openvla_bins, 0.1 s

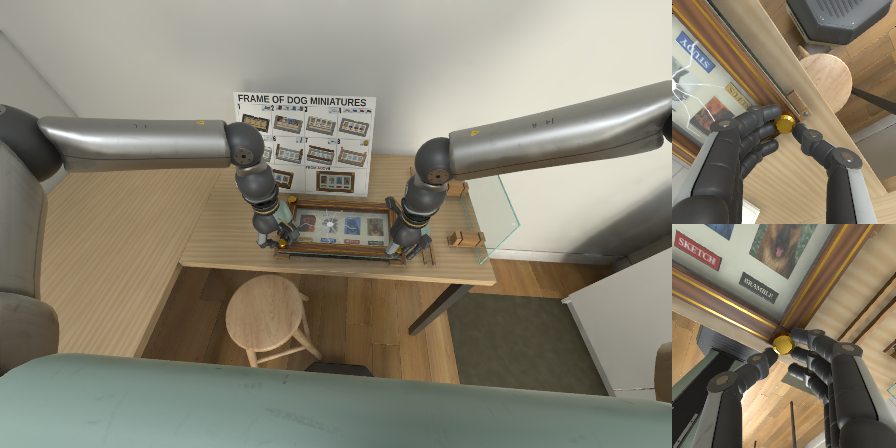R 172 73 672, 1 57 82, 86 -43 29, 13, tips 0 -16 144, 23 16 146, 0 15 146, -23 11 145. L -152 42 694, 3 56 83, -73 58 -37, 19, tips 0 19 145, 23 -12 146, 0 -18 147, -23 -13 145. Base. Head 4 54. Camera 647, 0 -58 -82

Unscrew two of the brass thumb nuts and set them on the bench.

128 128 128 129 133 134 30 128 127 128 128 129 128 128 129 128 128 128 128 128 128 128 129 133 134 39 128 128 128 128 127 128 128 127 128 128 128 128 128 128 128 128 128
